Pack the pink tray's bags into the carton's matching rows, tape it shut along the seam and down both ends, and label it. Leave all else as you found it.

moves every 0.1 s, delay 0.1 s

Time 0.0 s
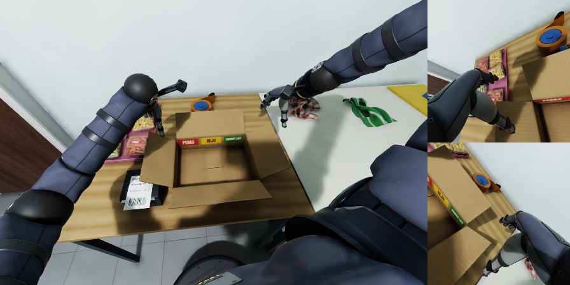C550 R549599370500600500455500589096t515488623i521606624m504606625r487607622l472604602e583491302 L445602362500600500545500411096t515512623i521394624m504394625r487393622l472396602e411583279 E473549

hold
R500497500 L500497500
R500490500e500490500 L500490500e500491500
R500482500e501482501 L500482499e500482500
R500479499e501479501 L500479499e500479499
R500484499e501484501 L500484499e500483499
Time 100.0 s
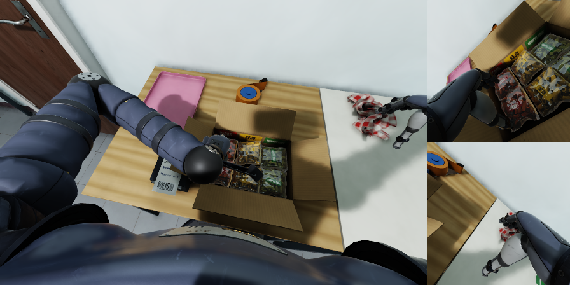C560 R618596319500600500512500599096t515488623i521606624m504606625r487607622l472604602e607488244 L499620307500600500474500403087t515504624i521403625m504403625r487402621l473404607e423568323 E507560

L460484535500504500500
L459484533500504500500e437472472
L457483529500503500500
L455482525500503500500
L453483521500503500500
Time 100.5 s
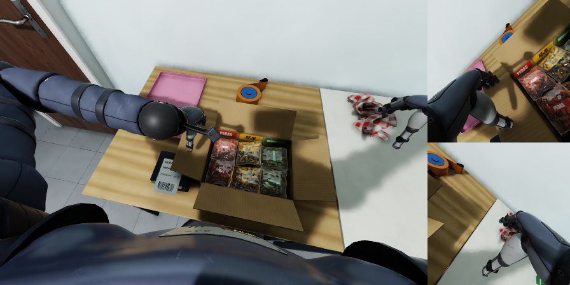C560 R618596319500600500512500599096t515488623i521606624m504606625r487607622l472604602e608488243 L479610324500600500468500405086t515503624i521403625m504403625r487402621l473404606e390554311 E507560

L450483518500503500500
L449483516500503500500
L449482513500504500500
L449483509500504501500
L448483505500503501500
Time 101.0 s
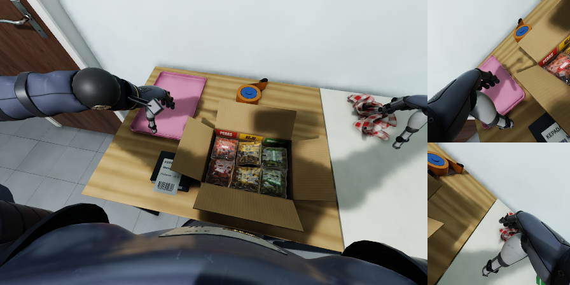C560 R618596319500600500512500599096t515488623i521606624m504606625r487607622l472604602e608488244 L453601333500600500462500407086t515503624i521403625m504403625r487402621l473404606e366548284 E507560

L448483501500503500500
L448484496500503500500
L450485493500503500500
L454486493500503500500
L464489495500503501500e499505468
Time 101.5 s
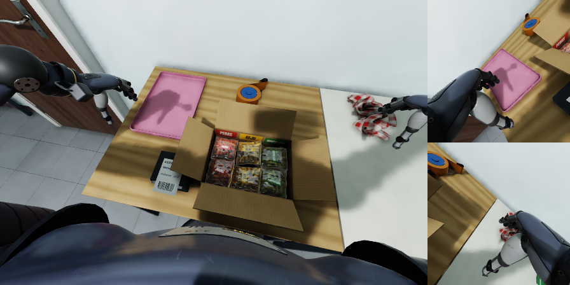C560 R618596319500600500512500599096t515488623i521606624m504606625r487607622l472604602e608488244 L425592333501600500457500410086t515503624i521403625m504403625r487402621l473404606e357547254 E507560

L475493496500502501500e501506479
L488496498
L496499500
hold
hold
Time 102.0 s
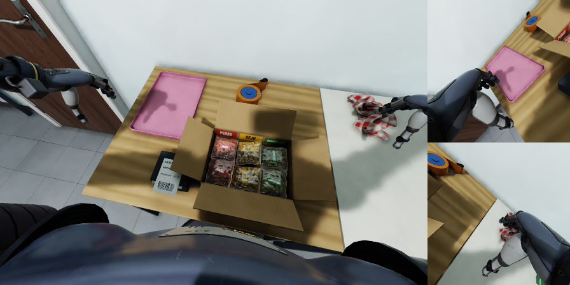C560 R618596319500600500512500599096t515488623i521606624m504606625r487607622l472604602e608488244 L414589331500600500455500411086t515503624i521403625m504403625r487402621l473404606e357549244 E507560

R500499500 L500499500
R500495500e500495500 L500495500e500495500
R500487500e500487500 L500487500e500487500
R500479500e499479500 L501479500e500481500
R500474499e498476499 L501475499e500479500
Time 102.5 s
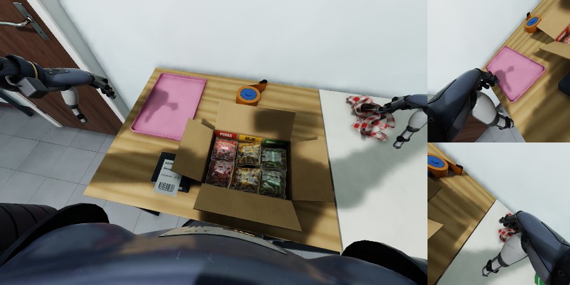C560 R618595319500600500512500599096t515488623i521606624m504606625r487607622l472604602e607489243 L414588331500600500455500411086t515503624i521403625m504403625r487402621l473404606e357550244 E507560

R500474499e497475499 L500474499e500478500
R500477500e499478500 L499477500e500478500
R500484500e503482501 L500484500e500479499
R500492501e505490502 L500492500e500486499
L500498500
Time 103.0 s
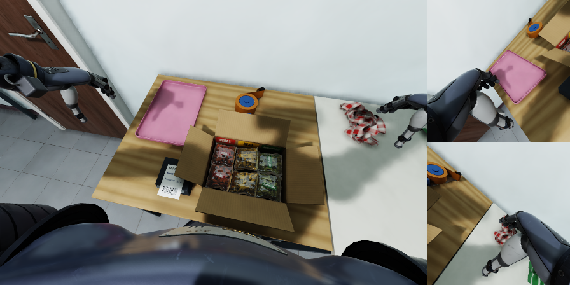C560 R618595319500600500512500599096t515488623i521606624m504606625r487607622l472604602e607488243 L414588331500600500455500411086t515503624i521403625m504403625r487402621l473404606e357550245 E507560

hold
hold
hold
B500500501
B505500510
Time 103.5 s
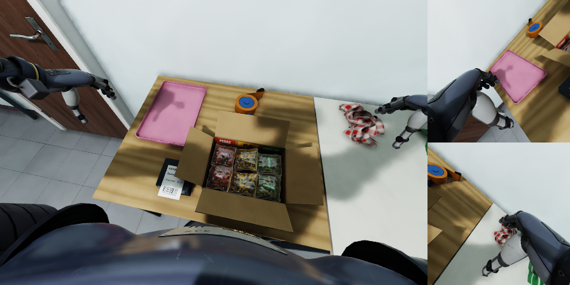C560 R618596319500600500512500599096t515488623i521606624m504606625r487607622l472604602e608488244 L414589331500600500455500411086t515503624i521403625m504403625r487402621l473404606e357549244 E507560

B513500525
B519501540
L499502503 B519501545
B512501532
hold
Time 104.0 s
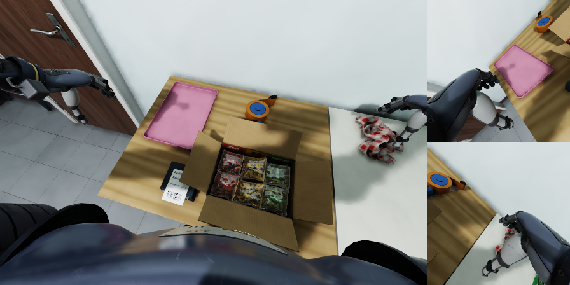C561 R618596319500600500512500599096t515488623i521606624m504606625r487607622l472604602e608488240 L413589330500600500455500411086t515503624i521403625m504403625r487402621l473404606e357549244 E507560

L501497495
hold
L502499500
hold
hold
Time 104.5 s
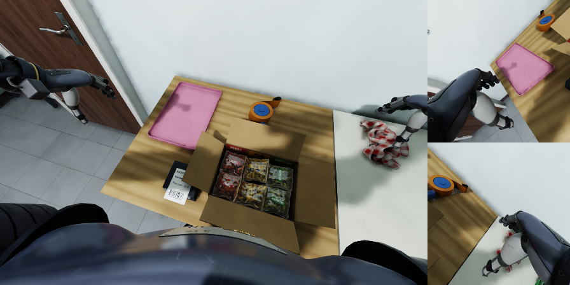C560 R618596319500600500512500599096t515488623i521606624m504606625r487607622l472604602e607488244 L414589331500600500455500411086t515503624i521403625m504403625r487402621l473404606e356549245 E507560

hold
hold
hold
hold
hold
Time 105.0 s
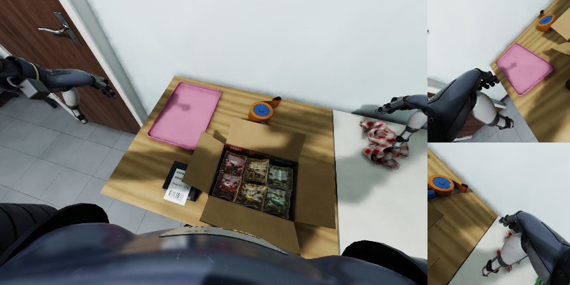C560 R618596319500600500512500599096t515488623i521606624m504606625r487607622l472604602e607488244 L414589331500600500455500411086t515503624i521403625m504403625r487402621l473404606e357549245 E507560

R500500501
R502499500502502501500
R506499501504504502500
R509499502506506503500
R511500503507507503500
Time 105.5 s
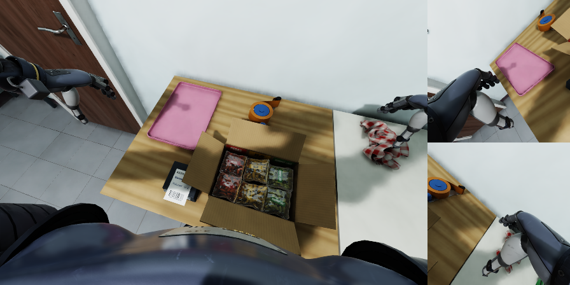C560 R620596320498600504516496599096t515488623i521606624m504606625r487607622l472604602e609489242 L414589331500600500455500411086t515503624i521403625m504403625r487402621l473404606e357549245 E507560

R511501504508509504500
R512503504509511506500
R512505505509512507500
R511508505509513508500e524535476
R509511507509513509500
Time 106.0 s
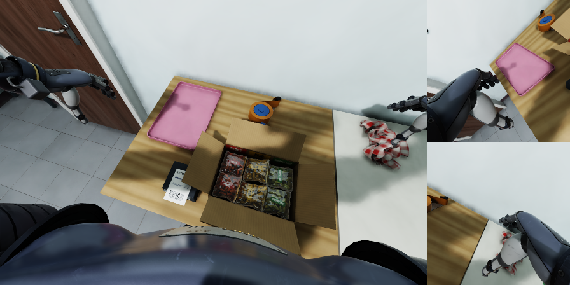C560 R625597323491597520535484592096t515488623i521606624m504606625r487607622l472604602e619499232 L414589331500600500455500411086t515503624i521403625m504403625r487402621l473404606e357549244 E507560

R505515508509513510500
R501517511508513510500e521552484
R496519514506513509500e519557487
R493519516503512505500e515558495
R490517517500510500500e511559502
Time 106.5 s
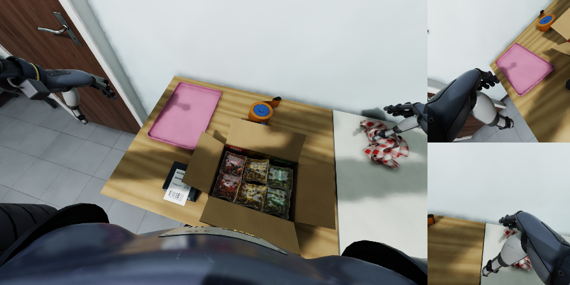C560 R626606329481591537559481578096t515488623i521606624m504606625r487607622l472604602e630525223 L414589331500600500455500411086t515503624i521403625m504403625r487402621l473404606e357549245 E507560

R486515517496508497500e507556510
R480512517494506495500
R476509514491504495500
R473504512489502495500e497544526
R470501510488500495500e494538531
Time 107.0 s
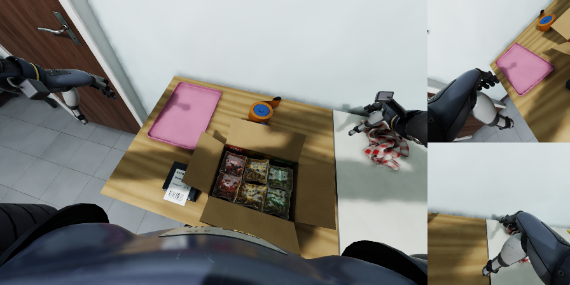C560 R617612337491595529567485573096t515488623i521606624m504606625r487607622l472604602e633554229 L414589331500600500455500411086t515503624i521403625m504403625r487402621l473404606e357549244 E507560

R467498509488497495500e492533533
R466496506488495495500
R467493504488494495500
R469490502489494496500
R472489501490494496500
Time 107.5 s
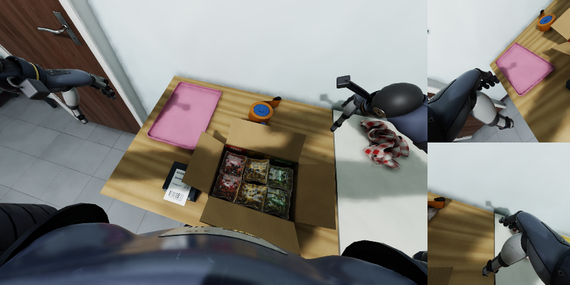C560 R600610340498600507560495580096t515488623i521606624m504606625r487607622l472604602e629571246 L414589331500600500455500411086t515503624i521403625m504403625r487402621l473404606e357549244 E507560

R475490499491494496500
R479490499492494496500e490509522
R484491498494495497500e492506517
R489494499496496498500e494504512
R494496499497498499500e496503508
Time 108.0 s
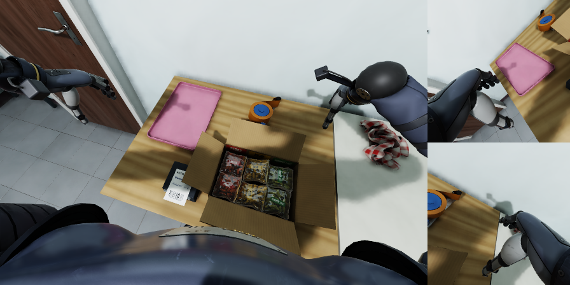C560 R589605339505600494552503585096t515488623i521606624m504606625r487607622l472604602e624576259 L414589331500600500455500411086t515503624i521403625m504403625r487402621l473404606e357549244 E507560

R497498499499499500500
hold
hold
hold
R495502503499504499500t500506501i500494501m500493500r500493500l500495503
R489505507499508499500m500499500r500494500l500496502
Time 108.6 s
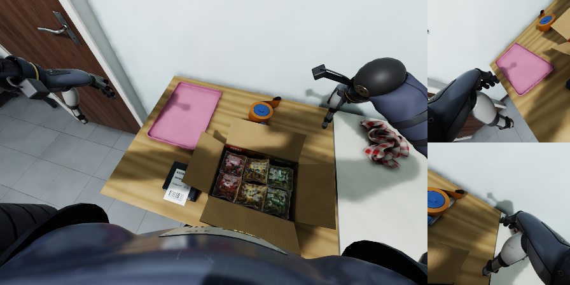C560 R587604339505600492550504586096t515488623i521606624m504606625r487607622l472604602e623576261 L414589331500600500455500411086t515503624i521403625m504403625r487402621l473404606e357549244 E507560

R482508511498512498500t500520504i500489503m500493501r500493500l500495503
R477510513497515497500t500506500i500495500m500495500r500495500l500497502
R473510515497516497500m500496499r500496500l500498501e469510538
R472511515497517497500t500496498i500501498m500496499e475491539
R473512515497518497500t500506500i500498500m500496500e482470540
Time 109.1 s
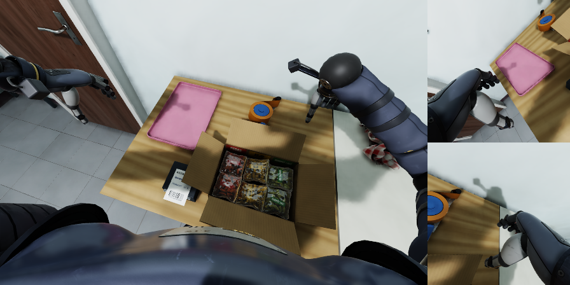C560 R578608344506599487569505573080t515501625i521594626m504598625r488597622l472596606e611582276 L414589331500600500455500411086t515503624i521403625m504403625r487402621l473404606e357549244 E507560

R474511515497518497500t500499500i500501500m500498500e481462540
R474511515497518497500e475465538
R474512515497518498500i500501500e469472535
R474513515497518498500e464480531
R474515515497517497500e459488528
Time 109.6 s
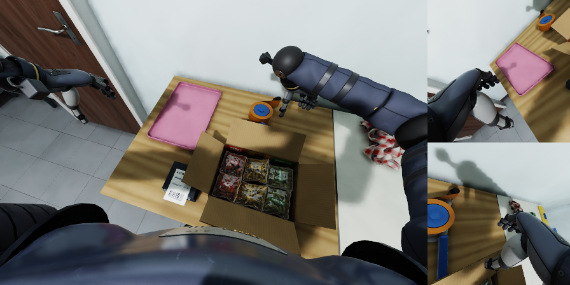C560 R563615352506598479589504546081t515499625i521595626m504595625r488596622l472596606e598566297 L414589331500600500455500411086t515503624i521403625m504403625r487402621l473404606e357549244 E507560

R474523515497517497500e456491525
R474532514497517497500e451497522
R478538512498515498500e453501517
R483540510499511498500e458510510
R490533507500508499500
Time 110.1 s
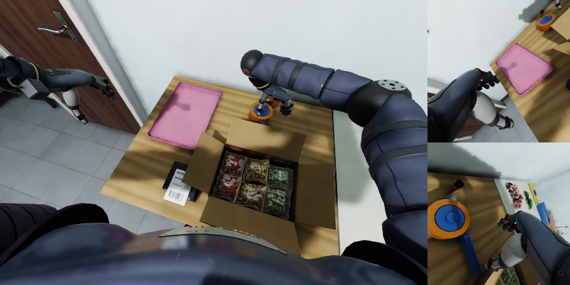C560 R550629359503596472599501516082t515499624i521595626m504595625r488596622l472596606e574563309 L414589331500600500455500411086t515503624i521403625m504403625r487402621l473404606e357549244 E507560

R493523504499505500500
R497511502
R499504500
R500500499501500500500
hold
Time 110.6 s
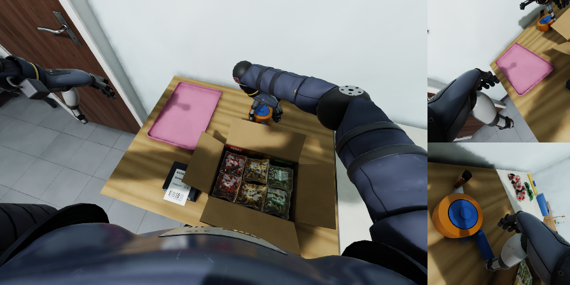C560 R546639361502595470600500508082t515499624i521595626m504595625r488596622l472596606e564568310 L414589331500600500455500411086t515503624i521403625m504403625r487402621l473404606e357549244 E507560

hold
R501509498t500504500i500497500m500495500r500496500l500497501
R501520494t500512500i500489500m500487500r500488500l500489503
R501530491i500489500r500488500l500491502
R501533490t500511500i500490500m500488501r500488500l500488501
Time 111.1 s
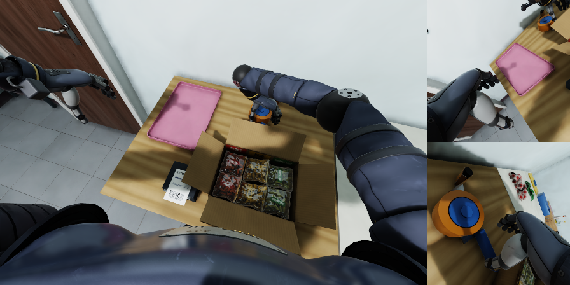C560 R546643360502596471600500508072t515504625i521591626m504590625r488591622l472591608e564570310 L414589331500600500455500411086t515503624i521403625m504403625r487402621l473404606e357549244 E507560

R500531490t500510500i500489500m500488500r500488500l500488500
R500526491t500510500i500489500m500488500r500488500l500488500
R500522493500501500500t500509500i500488500m500487500r500488500l500488500
R501517495t500510500i500487500m500488500r500488500l500488500e495506498
R501510497t500510500i500486500m500488500r500488500l500488500
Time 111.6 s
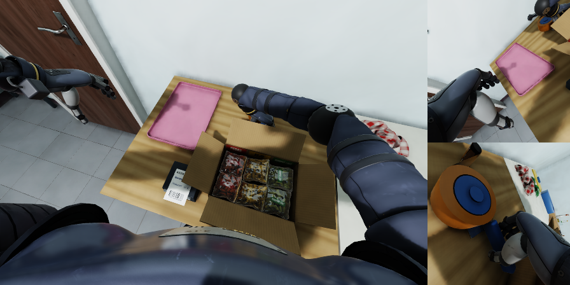C560 R547658355502596471600500507036t515520625i521572626m504570625r488571622l472572609e562579307 L414589331500600500455500411086t515503624i521403625m504403625r487402621l473404606e357549244 E507560

R500503499t500511500i500500499m500494500r500495500l500495500
Rt500501500i500498499m500499500r500493500l501494500
Rt500504498i500493498m500501499
Rt500506497i500488497m500498498
Rt500510497
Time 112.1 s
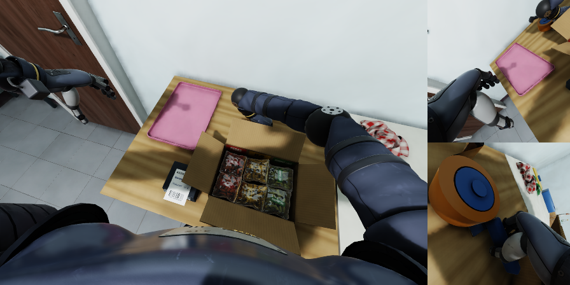C560 R547661355502596471600500507022t516527625i521567626m504561625r488558622l473559609e561580307 L414589331500600500455500411086t515503624i521403625m504403625r487402621l473404606e357549244 E507560

hold
Rt500511498i499490498m500498500r500499500
hold
hold
hold
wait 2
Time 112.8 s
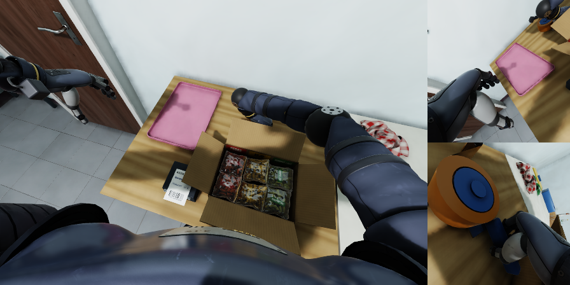C560 R547661355502596471600500507020t516527624i521565626m504559625r488556622l473558609e561580307 L414589331500600500455500411086t515503624i521403625m504403625r487402621l473404606e357549244 E507560

hold
R501499503503499500500
R503499505506499500500
R504500507508500500500
R504500507509500501500
R504500508509500501500
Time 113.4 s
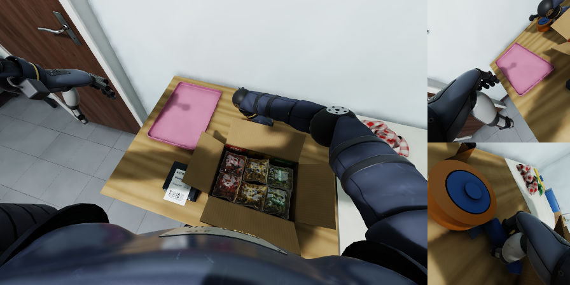C560 R548661357502598479600500507020t515527624i521564626m504559625r488556622l473558609e564579307 L414589331500600500455500411086t515503624i521403625m504403625r487402621l473404606e357549244 E507560

R505500508509500501500
R504500508509500500500
R504500508509500500500
R503500507508500501500
R503500505506500501500
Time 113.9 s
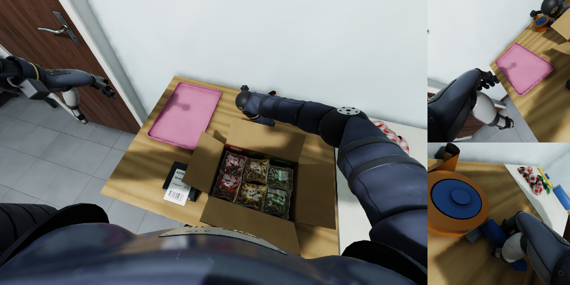C560 R550661362500600495600500507019t515528624i521563626m504559625r488556622l473558609e569579306 L414589331500600500455500411086t515503624i521403625m504403625r487402621l473404606e357549244 E507560

R501500503504500500500
R500500501i500493498m500497499
hold
hold
Rt502520493i500487495m500495497
Rt504533486i499480492m501491495
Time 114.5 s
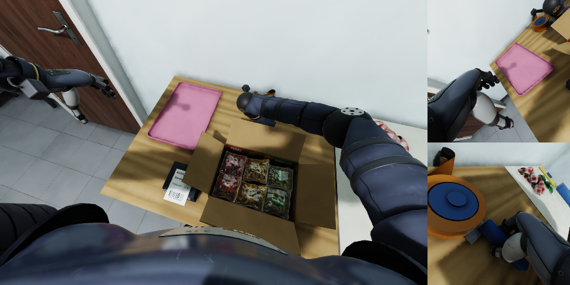C560 R550661363500600500600500507019t515528624i521563626m504559625r488556622l473558609e571579305 L414589331500600500455500411086t515503624i521403625m504403625r487402621l473404606e357549244 E507560

Rt505539481i499476490m501489494
Rt505539481i499474489m501487494r500499500l500499500
Rt504538482r501493497l500498500
Rt504537482m500486494
Rt503524487i503482493m500495499l500497500
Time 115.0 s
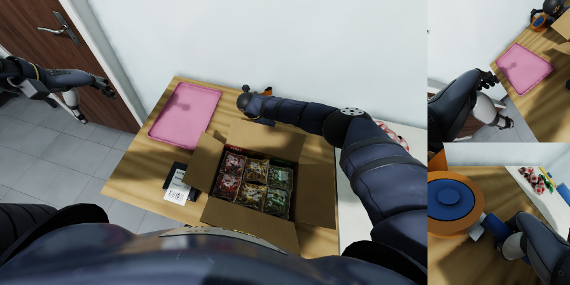C560 R550661363500600500600500507000t517547618i517555623m505550620r488552620l473557609e571579305 L414589331500600500455500411086t515503624i521403625m504403625r487402621l473404606e357549244 E507560

Rt502521489i503480492m500496500r500499500l500497500
Rt500504497i503488494m501493493r501494495l503494497
Rt497478503i503486494m501486489r502485490l507488494
Rt494468505i501484492m501487488r502486490l507488494
Rt494468504i500484492m500488488r502487489l505488493
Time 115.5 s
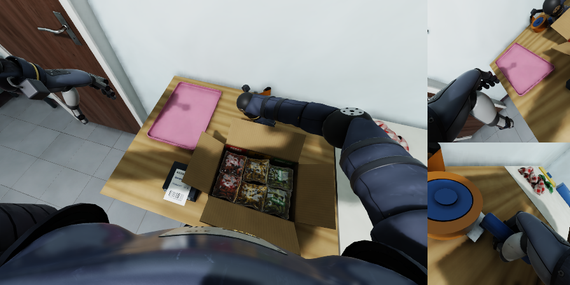C560 R550661363500600500600500507000t517537620i521549621m505538612r490539612l478546605e571579305 L414589331500600500455500411086t515503624i521403625m504403625r487402621l473404606e357549244 E507560

Rt496479502i497486490m500490488r502488488l505489492
Rt498485500i497487489m500490487r501490488l505490492
Rt499496499i499495494m500491486r501493490l504494493
Rt501501499i500499497m500492486r500497492l503497494
Rt502507499m500492486r500497492l503498495
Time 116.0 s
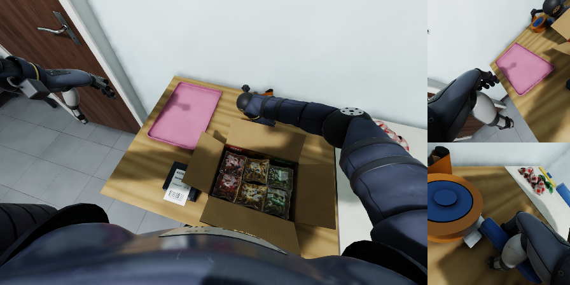C560 R550661363500600500600500507007t512507623i518532609m505526599r492524597l481531595e571579305 L414589331500600500455500411086t515503624i521403625m504403625r487402621l473404606e357549244 E507560

Rt503511499m501494487r500496491l504498495
Rt503513499r500498493l504498494
Rt502515498r500498492
Rt498515498r500498492l504498494
Rt486496500i501502498m500506500r499504499l502504500
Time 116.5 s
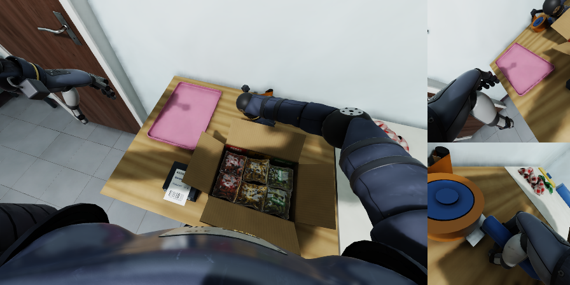C560 R550661363501600500600499508000t517521621i519532608m505524594r492524591l481529589e571579305 L414589331500600500455500411086t515503624i521403625m504403625r487402621l473404606e357549244 E507560

Rt482493499i500500497m500502497r500498493l504499494
Rt485494499i500500497r501497492l504497493
Rt493502498i500499495m500499496l504496492
Rt498507498i500498495m500500497r500498494l504497492
Ri500497494m500501497r500498494l504496490
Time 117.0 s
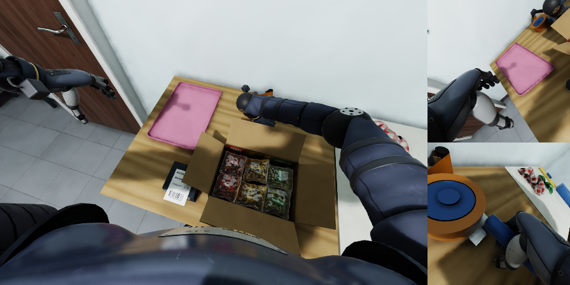C560 R550661363501600500600499508000t500517620i519532602m505528593r492525589l481529585e571579305 L414589331500600500455500411086t515503624i521403625m504403625r487402621l473404606e357549244 E507560

Rt499506498i500497493r500498494l505495489
Rt500506498i500496493l505495489
hold
Rt492500500i499499495m500500498l504499493
Rt489501498m500501498r500498494l504498492
Rt489505496
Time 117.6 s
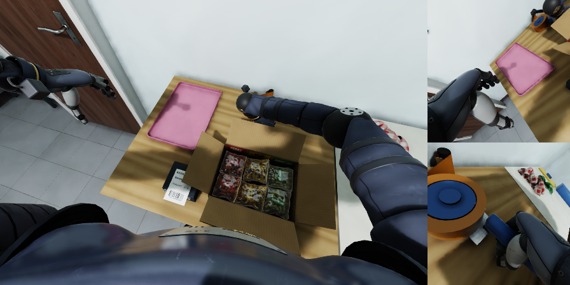C560 R550661363501600501600499508000t500522618i519530595m505529592r491526587l481528583e571579305 L414589331500600500455500411086t515503624i521403625m504403625r487402621l473404606e357549244 E507560

Rt493508495m500501498r500498494
Rt500510499i500500495m501502495r500502496l503502496
Rt507515502i500499494m500497490r501499492l504499493
Rt507512503
Rt503508501m500497494r500497494
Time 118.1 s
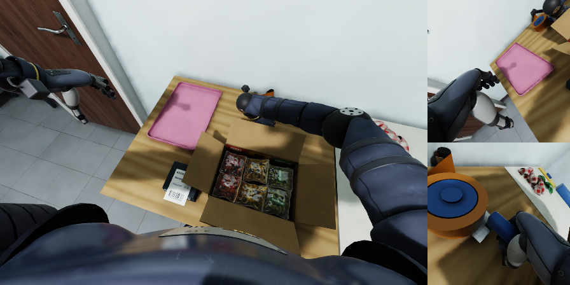C560 R550661363501600500600499508000t492530615i519530589m506531586r492527583l481529579e571579305 L414589331500600500455500411086t515503624i521403625m504403625r487402621l473404606e357549244 E507560

R500499500500500501500t500509499l504499495
Ri500500499
Rt501510499l504500495
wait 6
R501498500
hold
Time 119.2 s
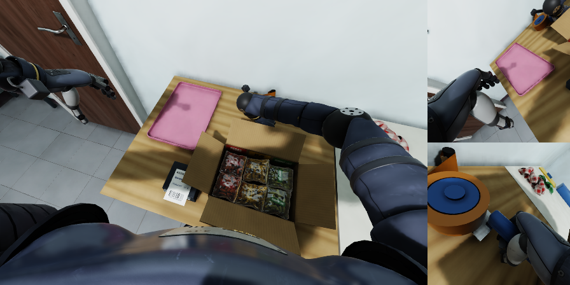C560 R550661363500600500600500508000t493529618i519531588m506529585r492527583l482529578e571579305 L414589331500600500455500411086t515503624i521403625m504403625r487402621l473404606e357549244 E507560

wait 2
Rt499502501i500500494m500500493r500498491l502499493
Rt499504501
Rm500499492r500499491
Rt501508499m500498490r500497489
Rt501507500i500499498m500498489r500496488
